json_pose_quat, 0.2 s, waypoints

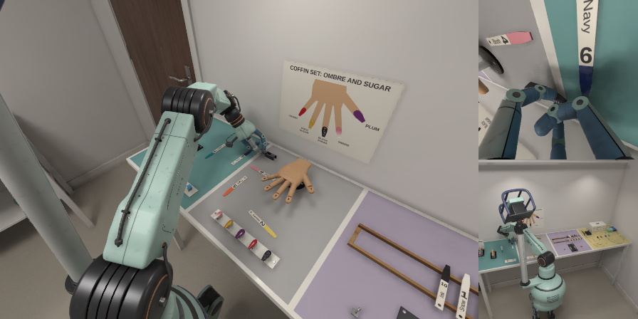R 573 214 861, 22 -53 -82, 65 71 -29, 20, tips 0 -12 138, -18 -11 97, -18 11 147. Base. Camera 22 -243 1449, 51 55 -66, 69 -72 -6
{"arm": {"position": [0.573, 0.214, 0.861], "rotation": [0.198, 0.308, 0.902, -0.228], "gripper": 0.020, "thumb": [0.000, -0.012, 0.138], "index": [-0.018, -0.011, 0.097], "middle": [-0.018, 0.011, 0.147]}, "base": [0.000, 0.000, 0.000]}

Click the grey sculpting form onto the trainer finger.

{"arm": {"position": [0.573, 0.214, 0.862], "gripper": 0.021, "thumb": [0.000, -0.013, 0.140], "middle": [-0.019, 0.011, 0.147]}}
